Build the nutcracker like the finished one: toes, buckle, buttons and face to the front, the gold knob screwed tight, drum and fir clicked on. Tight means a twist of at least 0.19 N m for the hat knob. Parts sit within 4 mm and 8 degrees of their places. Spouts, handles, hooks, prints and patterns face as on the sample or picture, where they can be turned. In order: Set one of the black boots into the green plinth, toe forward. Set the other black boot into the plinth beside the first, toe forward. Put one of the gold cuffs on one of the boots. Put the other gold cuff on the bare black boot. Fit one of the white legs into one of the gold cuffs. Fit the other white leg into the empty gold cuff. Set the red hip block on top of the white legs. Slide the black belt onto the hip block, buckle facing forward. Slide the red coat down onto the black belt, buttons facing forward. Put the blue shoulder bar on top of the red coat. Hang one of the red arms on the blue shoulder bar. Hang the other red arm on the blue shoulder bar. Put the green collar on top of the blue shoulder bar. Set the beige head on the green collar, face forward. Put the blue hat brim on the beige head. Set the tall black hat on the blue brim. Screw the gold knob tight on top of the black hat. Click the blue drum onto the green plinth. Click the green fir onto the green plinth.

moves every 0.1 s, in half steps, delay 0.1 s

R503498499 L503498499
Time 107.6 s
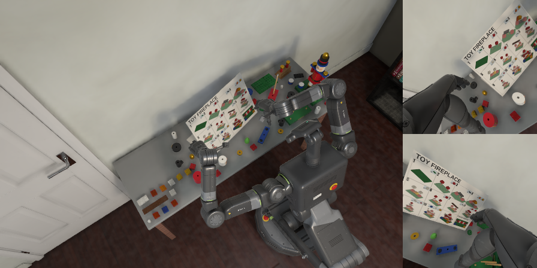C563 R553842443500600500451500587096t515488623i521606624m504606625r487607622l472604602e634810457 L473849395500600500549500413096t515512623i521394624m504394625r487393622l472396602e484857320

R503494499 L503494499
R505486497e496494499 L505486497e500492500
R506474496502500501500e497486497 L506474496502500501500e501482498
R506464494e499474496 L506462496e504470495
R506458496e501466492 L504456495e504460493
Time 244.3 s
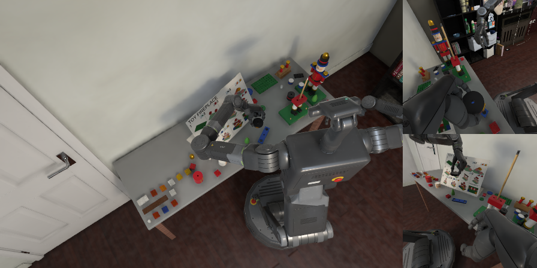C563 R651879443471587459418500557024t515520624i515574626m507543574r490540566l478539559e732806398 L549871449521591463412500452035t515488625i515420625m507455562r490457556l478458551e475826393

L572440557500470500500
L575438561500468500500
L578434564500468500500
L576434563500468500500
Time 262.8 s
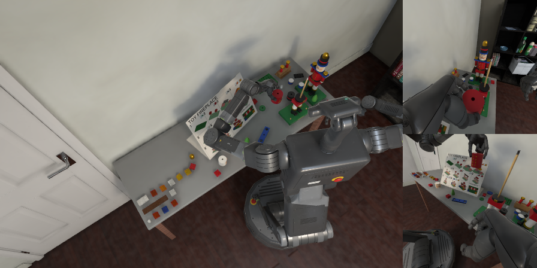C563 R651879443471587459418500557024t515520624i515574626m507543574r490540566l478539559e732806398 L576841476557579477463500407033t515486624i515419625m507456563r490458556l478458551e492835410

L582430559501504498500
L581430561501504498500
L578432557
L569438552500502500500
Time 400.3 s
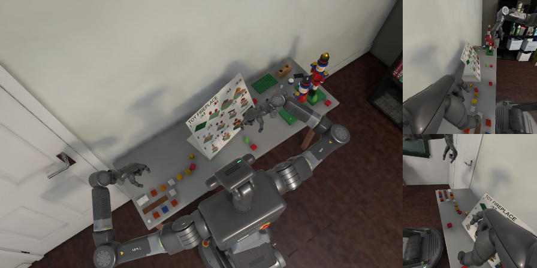C563 R532835417494593463402500518047t515505623i515589624m506543574r490541566l479539560e621811391 L404828355547586481462500407039t515491624i515416625m506457574r490460566l478461560e382808270

B488548515
B489544514
B491540513
B492535512
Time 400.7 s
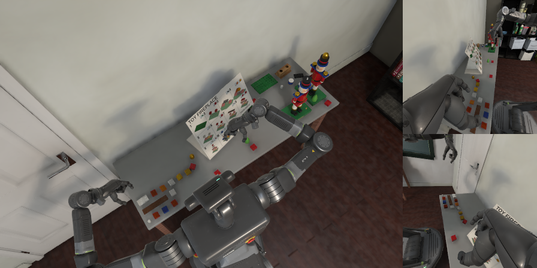C563 R512835405495593463401500514047t515505623i515589624m506543574r490541566l479539560e602811382 L387828337548586483466500406039t515491624i515416625m506457574r490460566l478461560e369808250

B493530510
B494525508
B495520506
B496514505
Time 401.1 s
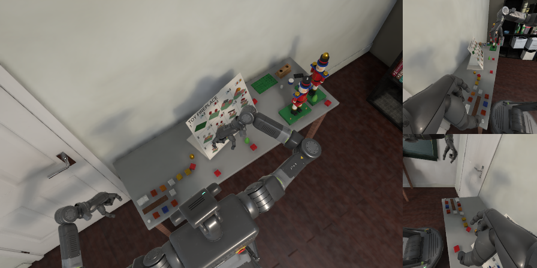C563 R499835396496593463401500511047t515505623i515589624m506543574r490541566l479539560e590811376 L376828324548586485469500405039t515491624i515416625m506457574r490460566l478461560e360808237

B498509503
hold
hold
hold
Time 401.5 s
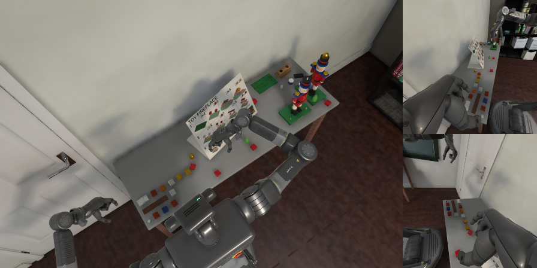C563 R495835393497593463400500510047t515505623i515589624m506543574r490541566l479539560e586811374 L373828320548586485470500405039t515491624i515416625m506457574r490460566l478461560e358808233

hold
hold
hold
hold
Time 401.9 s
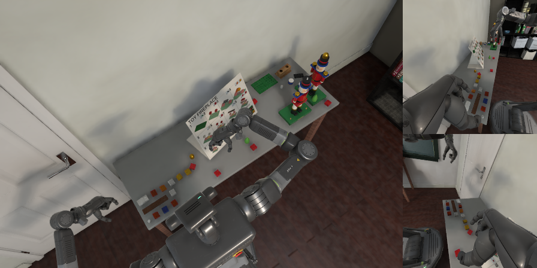C563 R496836393496593463400500510047t515505623i515589624m506543574r490541566l479539560e586811374 L373828320548586485470500405039t515491624i515416625m506457574r490460566l478461560e358808233

Rt500498501i501503501m500500505
Rt500493501i504508501m499505522
Rt500487501i506512501m498528544
Rt500486499i506511500m499552544
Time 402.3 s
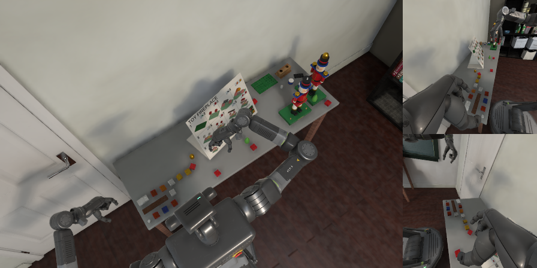C563 R495835393497593463400500510051t515502624i516592625m506543581r490541566l479539560e586811374 L373828320548586485470500405039t515491624i515416625m506457574r490460566l478461560e358808233

Ri505506500m499553529
Ri503505499m502539509
Rm502519501
Rt500499500
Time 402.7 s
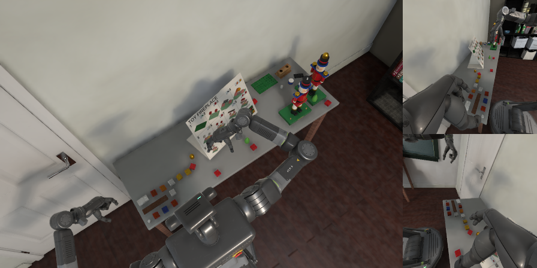C563 R495836393497593463400500510096t515489623i523604625m505598626r490541566l479539560e586811374 L373828320548586485470500405039t515491624i515416625m506457574r490460566l478461560e358808233

R497502501500502500500t500508501i500494501m501497499
R481516506504516499500t500514501i500488501m500489499
R462532513507530498500t500516501i500485501m500489500
R451540515509540499500t500513500i501488500m500487500
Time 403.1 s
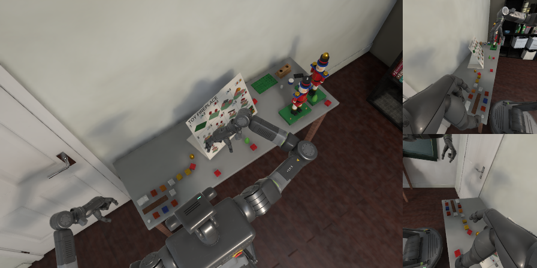C563 R494837394495593464401500513090t515495624i523599625m506601625r490541566l479539560e586811374 L373828320548586485470500405039t515491624i515416625m506457574r490460566l478461560e358808233

R448540517509542499500t500513500i501488500m500487500
R451538515507544498500t500512500i500488500m500488500
R453538514507542498500t500507500i500490500m500489500
R456540513508542496500t500504500i500495500m500495500
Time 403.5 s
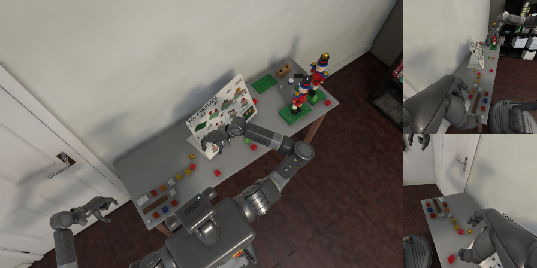C563 R485844397489595470407501536061t515510624i524585625m506587625r490541566l479539560e583815375 L373828320548586485470500405039t515491624i515416625m506457574r490460566l478461560e358808233

R458542511508542496500t500502500i500497500m500495500
R458544511508542496500t500503500i500498500m500499500l500500499
R460546512506544496500t500501500i500499500m500498500
R462546513506542494500t500502500i500498500m500499500
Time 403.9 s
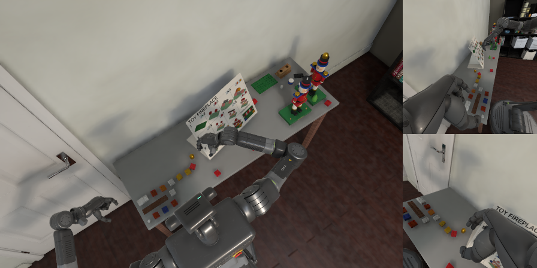C563 R475853400483596479423500564047t515516624i524577625m506578625r490541566l479539560e577824376 L373828320548586485470500405039t515491624i515416625m506457574r490460566l478461560e358808233

R463548515506542494500t500499500i500501500
R465550516507542492500t500499500l500500501
R465552518507544492500t500499500i500501500
R464552520508544490500
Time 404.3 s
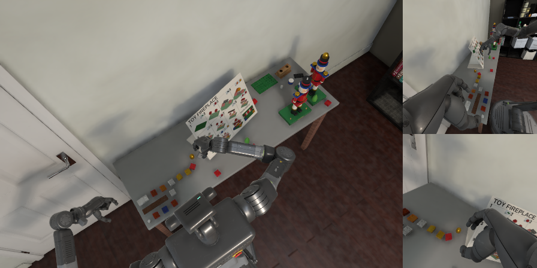C563 R468863402482598487444501583046t515516624i524577625m506577625r490541566l479539559e567835377 L373828320548586485470500405039t515491624i515416625m506457574r490460566l478461560e358808233

R463554522506542489500
R463556523506540489500
R461560527504540489500
R461562529504540489500
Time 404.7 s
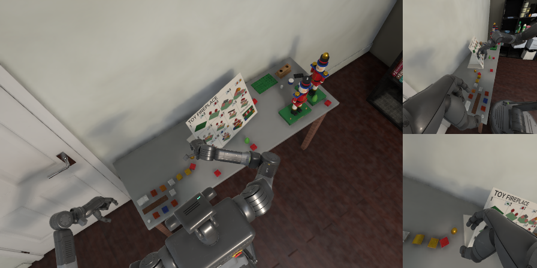C563 R461874407487599495470500595047t515516624i524577625m506577625r490541566l479539560e551846376 L373828320548586485470500405039t515491624i515416625m506457574r490460566l478461560e358808233

R463566530501542490500
R467566529501542492500
R475560530501542492500
R485552527503542492500
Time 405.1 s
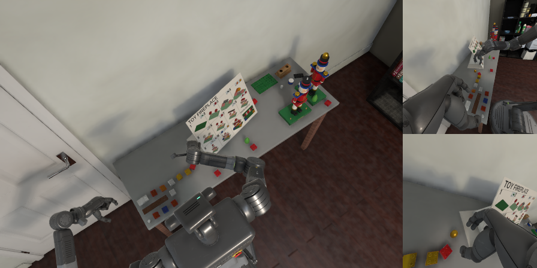C563 R453887413493600499498501600046t515516624i524577625m506577625r490541566l479539560e534853373 L372828320548586485470500405039t515491624i515416625m506457574r490460566l478461560e358808233

R492548523502542494500
R497542520499542496500e444504492
R501536522499544496500
R506532521499544496500
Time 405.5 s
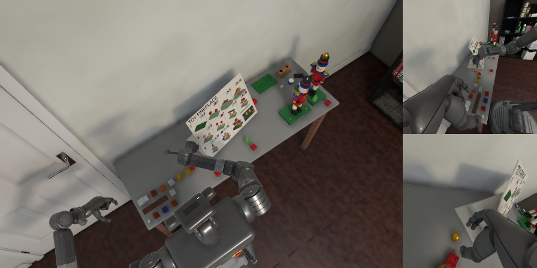C563 R451897418497600501526500597046t515516624i524577625m506577625r490541566l479539560e522855371 L372828320548586485470500405039t515491624i515416625m506457574r490460566l478461560e358808233

R506530519499540496500
R504518512499526497500
R503506505
hold
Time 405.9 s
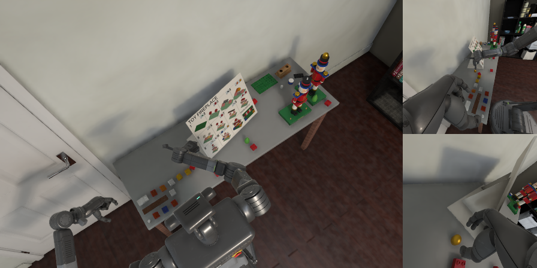C563 R451903421500600500550500587046t515516624i524577625m506577625r490541566l479539560e512855369 L372828320548586485470500405039t515491624i515416625m506457574r490460566l478461560e358808233

hold
hold
R503498499
R504498501
hold
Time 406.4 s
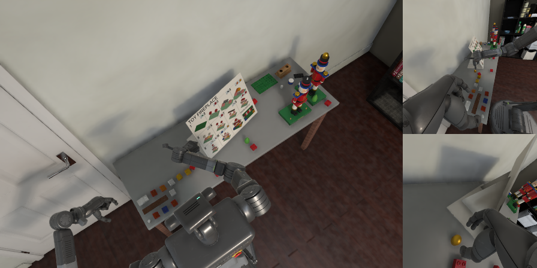C563 R451903421500600500550500586046t515516624i524577625m506577625r490541566l479539560e512855369 L373828320548586485470500405039t515491624i515416625m506457574r490460566l478461560e358808233

hold
hold
hold
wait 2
R503534499
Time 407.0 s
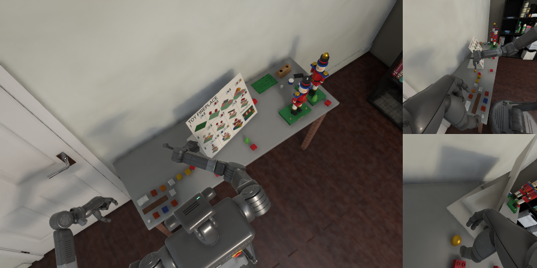C563 R451903422500600500550500586046t515516624i524577625m506577625r490541566l479539560e512855369 L373828320548586485470500405039t515491624i515416625m506457574r490460566l478461560e358808233

R503566499
R504578499
R504556501t500503500i500497500m500498500
R502536501t500505500i500495500m500495500
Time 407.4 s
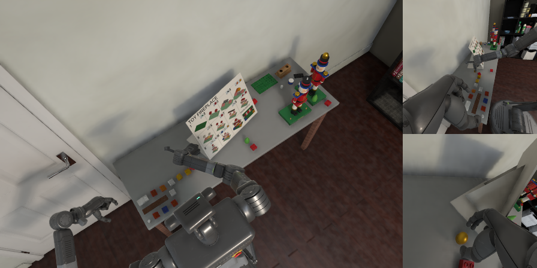C563 R452914422501600500550500586046t515516624i524577625m506577625r490541566l479539560e511856367 L373828320548586485470500405039t515491624i515416625m506457574r490460566l478461560e358808233

R503522499i500495500
R502512501t500504500i500495500m500495500
R503506499t500504500i500495500m500495500
Rt500504500i500495500m500495500
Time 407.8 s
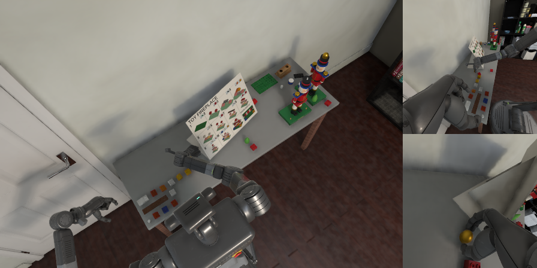C563 R452919422500600500550500586036t515521624i524571625m506571625r490541566l479539560e510857366 L373828320548586485470500405039t515491624i515416625m506457574r490460566l478461560e358808233

Rt500504500i500495500m500495500
Rt500504500i500495500m500495500
R502498501t500504500i500495500m500495500
Rt500499500i500499500m500495500
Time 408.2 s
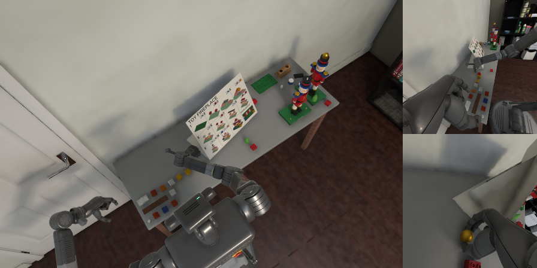C563 R452919422500600500550500586026t515524625i524566626m506565625r490541566l479539560e510857365 L372828320548586485470500405039t515491624i515416625m506457574r490460566l478461560e358808233

Rm500498500
Rt500508498i499496499m500498499l500500499
R500488494500496500500t501516496i499492498m500497498r500500497l501500497
R496468486500490500500t501513497i499494498m500498498e518500508
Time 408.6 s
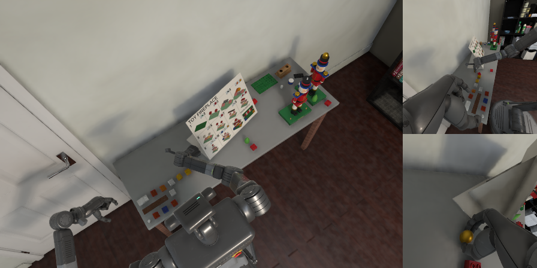C563 R452919422500600500550500586025t515524624i524565626m506563625r490541566l478539560e509857365 L373828320548586485470500405039t515491624i515416625m506457574r490460566l478461560e358808233

R492454474500480500500t501512497i499493498m500496498r500500497e531502508
R490450461500472500500t501512498m500495498r500500497l501501497e539504504
R492456449500464500500i499492498
R497462446500462500500t501513497m500494498r500500497
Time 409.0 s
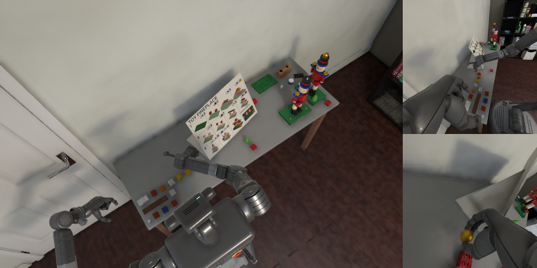C563 R450911416500600500537500593024t515526624i524565625m506564625r490541562l479539556e514857367 L373828320548586485470500405039t515491624i515416625m506457574r490460566l478461560e358808233

R509466446498460499500t502515496i499491498r500500497l500500498
R523466444498460499500t502516496m499493498l500500498
R538468443498460499500t502517495i498490497r500501497l500500498
R552470446500460500500l500501498
